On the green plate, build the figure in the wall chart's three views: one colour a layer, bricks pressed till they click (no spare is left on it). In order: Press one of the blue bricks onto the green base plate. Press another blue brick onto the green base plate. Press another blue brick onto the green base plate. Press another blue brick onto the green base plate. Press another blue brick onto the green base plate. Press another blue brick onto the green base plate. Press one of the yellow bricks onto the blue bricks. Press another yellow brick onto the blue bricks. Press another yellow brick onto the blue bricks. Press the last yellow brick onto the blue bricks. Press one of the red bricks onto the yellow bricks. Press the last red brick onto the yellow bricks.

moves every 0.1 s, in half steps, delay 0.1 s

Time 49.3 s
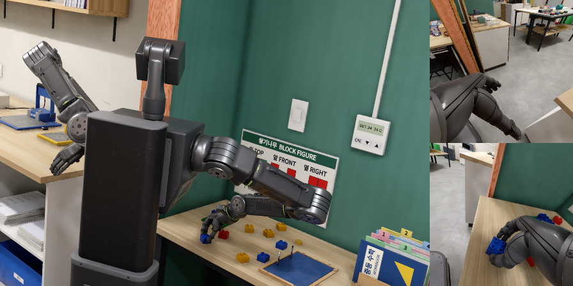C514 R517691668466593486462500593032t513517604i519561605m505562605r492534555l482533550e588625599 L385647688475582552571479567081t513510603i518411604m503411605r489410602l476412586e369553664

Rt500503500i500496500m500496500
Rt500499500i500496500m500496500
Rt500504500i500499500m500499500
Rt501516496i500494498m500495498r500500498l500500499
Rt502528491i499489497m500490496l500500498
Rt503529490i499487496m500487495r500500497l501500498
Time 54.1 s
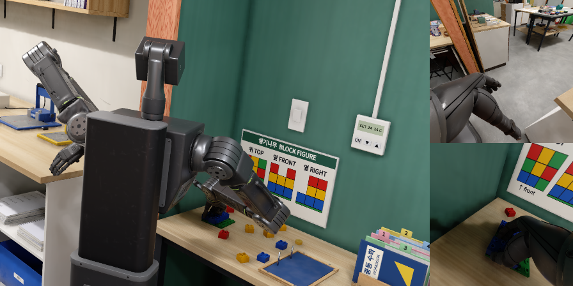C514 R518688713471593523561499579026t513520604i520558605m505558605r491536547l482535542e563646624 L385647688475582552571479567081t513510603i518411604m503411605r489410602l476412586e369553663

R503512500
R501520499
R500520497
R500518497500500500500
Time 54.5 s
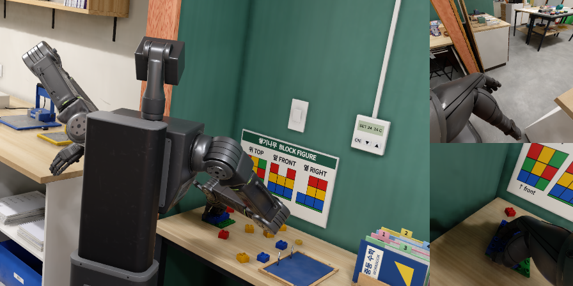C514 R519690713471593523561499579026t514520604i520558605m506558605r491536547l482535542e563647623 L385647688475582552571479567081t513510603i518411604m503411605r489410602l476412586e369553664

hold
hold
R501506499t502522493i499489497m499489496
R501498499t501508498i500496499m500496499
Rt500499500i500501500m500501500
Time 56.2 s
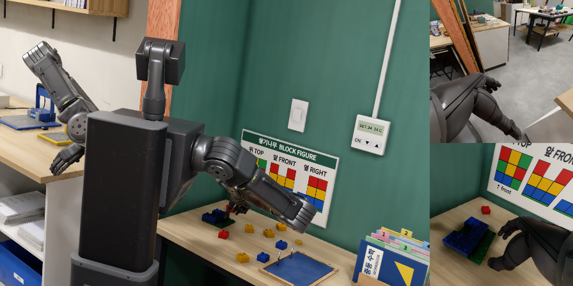C514 R542680699471593523561499580047t513510604i520569605m505569605r491534554l482533549e579637608 L385647688475582552571479567081t513510603i518411604m503411605r489410602l476412586e369553663

R620500425
R622498426499500501500r500500501
R623498425
R623500425
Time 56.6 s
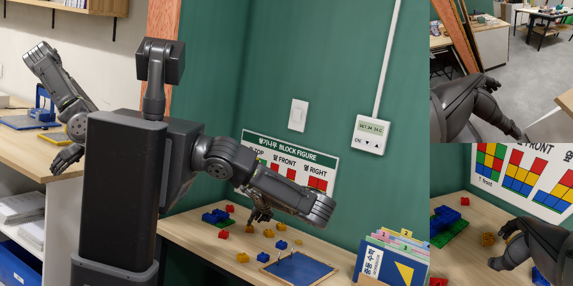C514 R565680685471593523560500580047t513510604i520569605m505569605r491534555l482533550e590622588 L385647688475582552571479567081t513510603i518411604m503411605r489410602l476412586e369553663

R619502426500498500500
R605504435
R585506446
R554512466
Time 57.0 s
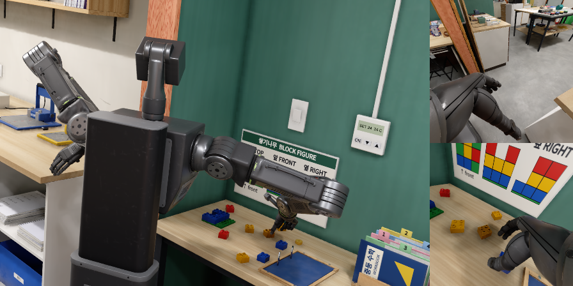C514 R583681674470593522559500581047t513510604i520569605m505569605r491534555l482533550e592609578 L385647688475582552571479567081t513510603i518411604m503411605r489410602l476412586e369553663

R525518483
hold
R500508497
R499502499
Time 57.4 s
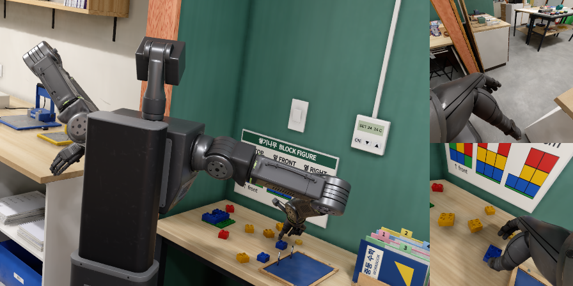C514 R586683672470593522559500580047t513510604i520569605m505569605r491534555l482533550e592609577 L385647688475582552571479567081t513510603i518411604m503411605r489410602l476412586e369553664

hold
hold
R497518497t500505500i500495500m500495500
R497536497
R496544496t500505500i500495500
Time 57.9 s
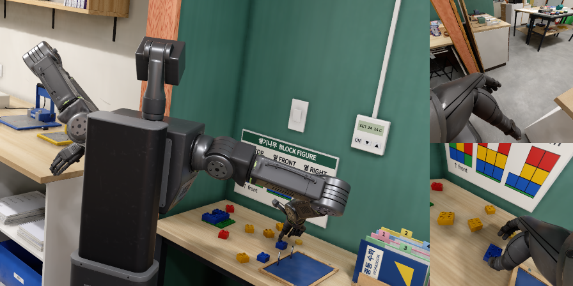C514 R586686672470593522559500581040t513513604i520565605m505566605r491534555l482533550e592610577 L385647688475582552571479567081t513510603i518411604m503411605r489410602l476412586e369553664

R499536496t500504500i500495500m500496500
R499522496t500504500i500495500m500496500
Rt500504500i500495500m500496500
Rt500504500i500495500m500496500
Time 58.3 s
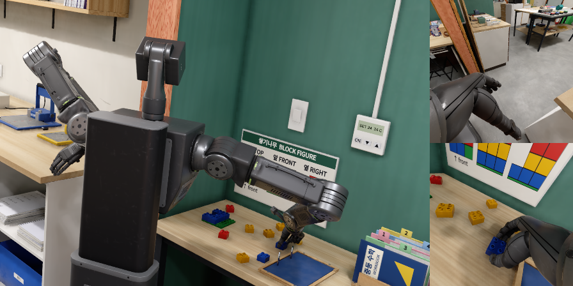C514 R586691672470593522559500580031t513517604i520560605m505561605r491534555l482533550e592613578 L385647688475582552571479567081t513510603i518411604m503411605r489410602l476412586e369553663

Rt500499500i500501500m500496500
Ri500501500m500496500
Rt500506499i500496499m500499499
Rt501519496i499490498m500495498r500500498l500500498
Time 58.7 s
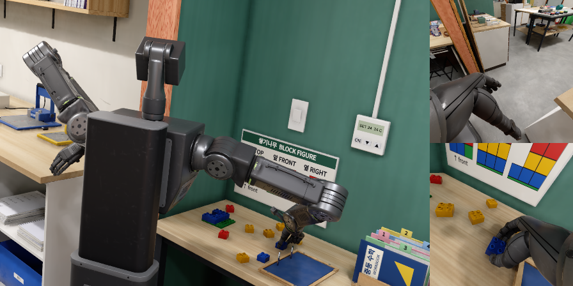C514 R586691672470593522559500580030t513516604i520559605m505558605r491534555l482533550e591613578 L385647688475582552571479567081t513510603i518411604m503411605r489410602l476412586e369553664

Rt502529491i498486496m500490496
Rt503530489i498485495m500487495r500500498l501500498
Ri498484495m499486495r500500498l501500498
R496484501m499486495r500500498
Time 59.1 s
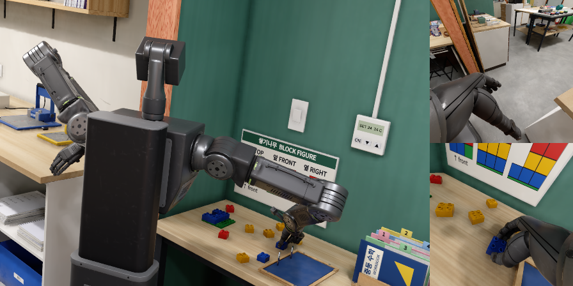C514 R586691672470593522559500580026t512520604i520558605m505559605r492534553l483533548e591613578 L385647688475582552571479567081t513510603i518411604m503411605r489410602l476412586e369553664

R492460506r500500498l500500498
R475444520r500500498l500500498
R446444540e503500523
R419460558r500500498l500501498 L499500499
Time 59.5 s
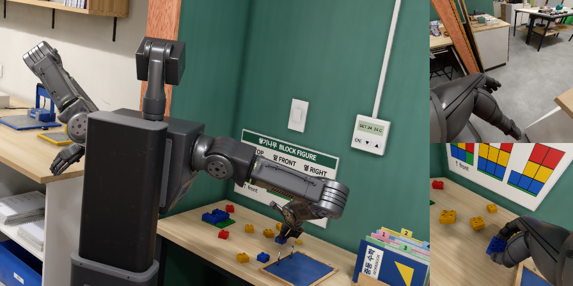C514 R582684675470593522560500580026t512520604i519558605m505558605r492534551l482533546e592612579 L385646688475582552571479567081t513510603i518411604m503411605r489410602l476412586e369553664

R404476571
R397488575500502500500r500501498
R395494577
R395496577
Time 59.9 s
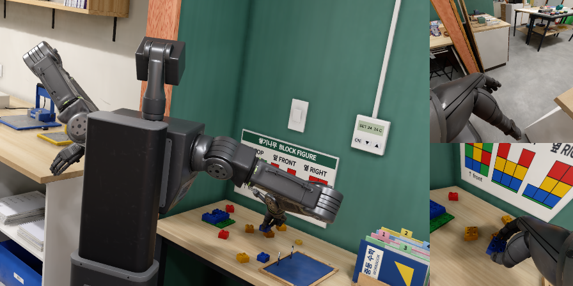C514 R566681687471593522560500580026t512520604i519558605m505558605r492535548l482534544e590622589 L385647688475582552571479567081t513510603i518411604m503411605r489410602l476412586e369553664

R395498577r500501499l500501499
R395498577
R395500577e446558596
R401496571e445548592
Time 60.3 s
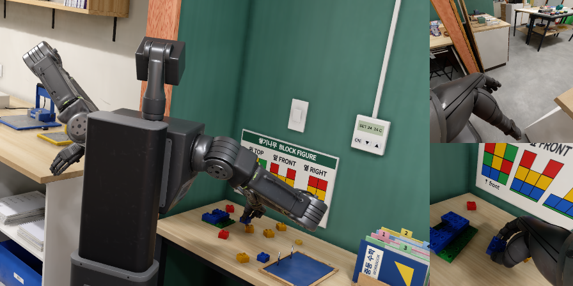C514 R549681700471593522560500580026t512520604i519558605m505558605r492535548l482535543e582634604 L385647688475582552571479567081t513510603i518411604m503411605r489410602l476412586e369553664

R412490562e449534582
R436494544e460524559
R465504524
R486510509
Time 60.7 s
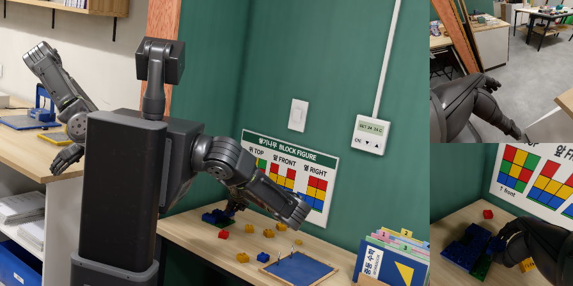C514 R537681709471593522560500580026t512520604i519558605m505558605r492535548l482535543e575638615 L385647688475582552571479567081t513510603i518411604m503411605r489410602l476412586e369553664

hold
hold
hold
hold
R501506499
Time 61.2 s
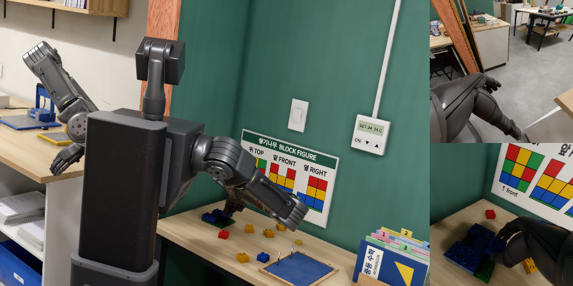C514 R537682710471593522560500580026t512520604i519558605m505558605r492535548l482535543e575639616 L385647688475582552571479567081t513510603i518411604m503411605r489410602l476412586e369553664

R501514499
R501520499
R500522497
R499522499
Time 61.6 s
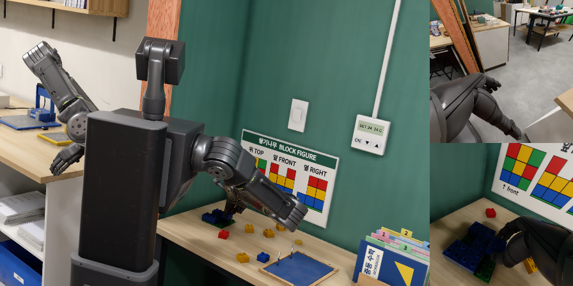C514 R537685710471593522560500580026t512520604i519558605m505558605r492535548l482535543e574640615 L385647688475582552571479567081t513510603i518411604m503411605r489410602l476412586e369553664

R494520500
R494518500
R497514500
R500510500
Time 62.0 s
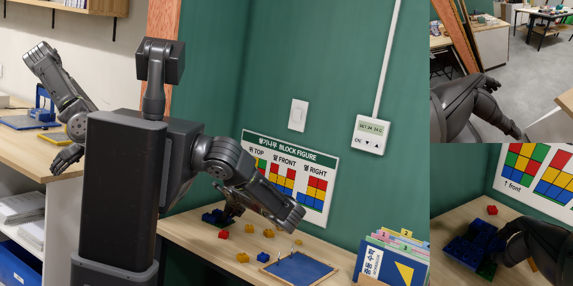C514 R536688710471593522560500580026t512520604i519558605m505558605r492535548l482535543e573642615 L385647688475582552571479567081t513510603i518411604m503411605r489410602l476412586e369553664

R503504500
R503502500
R504504501
R501512501
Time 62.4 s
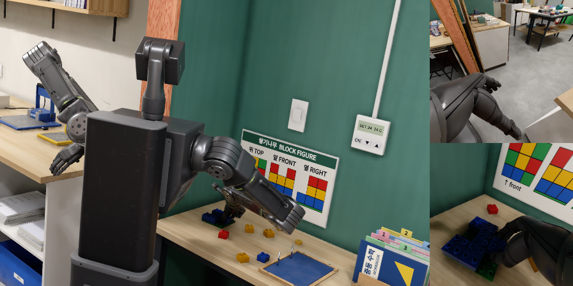C514 R536689710471593522560500580026t513520604i519558605m505558605r492535548l482535543e573642615 L385647688475582552571479567081t513510603i518411604m503411605r489410602l476412586e369553664

R500520500
R501522499
hold
hold
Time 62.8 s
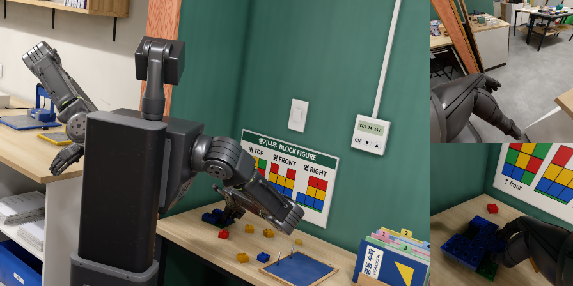C514 R536690710471593523560499580026t513519604i520557605m505558604r492535548l482535543e572642615 L385647688475582552571479567081t513510603i518411604m503411605r489410602l476412586e369553664

hold
R501506499t501515496i499492498m500494498
R501500499t500501500i500500501m500500501
R499498499t500499500i500501500m500501500
R499498499t500499500i500502500m500502500
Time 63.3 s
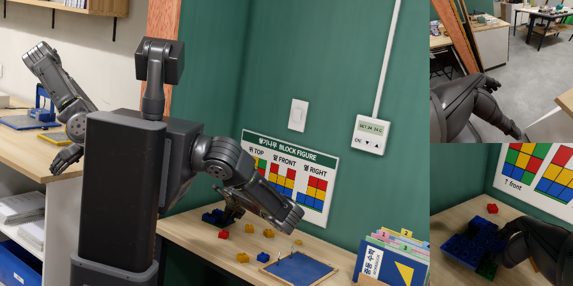C514 R536690710471593523560499580027t513518604i520558605m505558604r492535548l482535543e572642615 L385647688475582552571479567081t513510603i518411604m503411605r489410602l476412586e369553664

Rt500499500i500502500m500503500
R500494497t500498500i500503500m500503500
R501474496500502500500t500492500i500508500m500510501r500499502l500500501
R510454493500506500500t500493500i500508500m500511501r500497503l500499504
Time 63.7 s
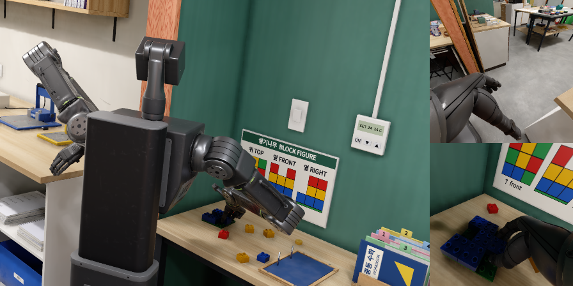C514 R536689710471593522560500580033t513515604i520561605m505561604r492535548l482535543e573642615 L385647688475582552571479567081t513510603i518411604m503411605r489410602l476412586e369553664

R537452483501516501500m500506501r500499505e524478487
R568466472501528501500t500499500l500499502e531476472
R590482460501536501500i500501500r500500502l500500501
R600492456500540500500r500500502l500500501
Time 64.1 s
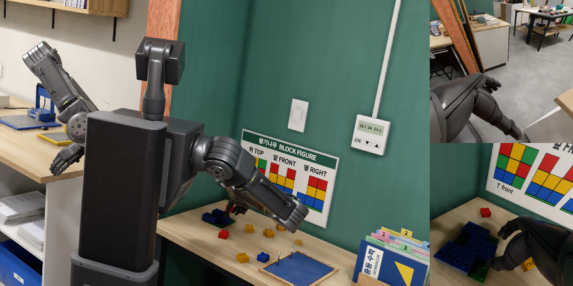C514 R543683708473593526568500573047t513509604i520568605m505569605r492534553l482533547e577638611 L385647688475582552571479567081t513510603i518411604m503411605r489410602l476412586e369553663

R602498455500542500500
R602500455500542500500r500500502l501499503
R600500456501542501500r500500502
R600500456500542500500l500500501e521480462
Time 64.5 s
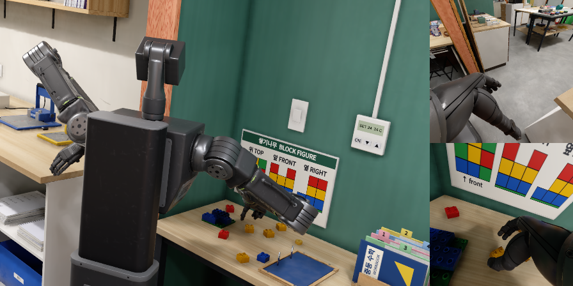C514 R560682700479593532584500555047t513509604i520568605m505569605r492534555l482533549e581636603 L385647688475582552571479567081t513510603i518411604m503411605r489410602l476412586e369553663

R589496462500538500500l500500501e518478470
R573494469500532500500
R545502480
R521512490
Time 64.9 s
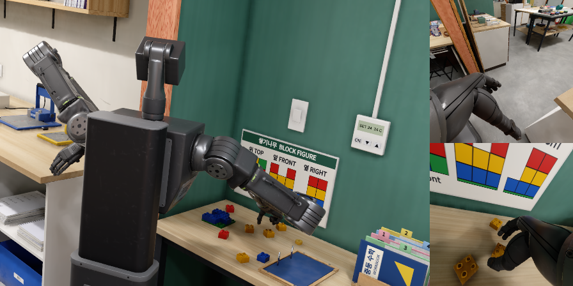C514 R575682695486592536593500536047t513509604i520568605m505569605r492534556l482533550e584633598 L385647688475582552571479567081t513510603i518411604m503411605r489410602l476412586e369553664

hold
hold
R499502499
hold
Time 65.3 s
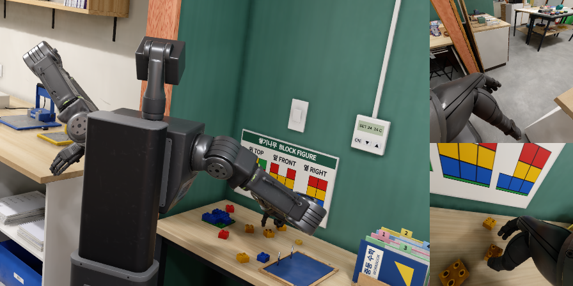C514 R577683694486592536594500534047t513509604i520568605m505569605r492534556l482533550e584633598 L385647688475582552571479567081t513510603i518411604m503411605r489410602l476412586e369553664

hold
hold
R500518497t500505500i500495500m500495500
R499536496
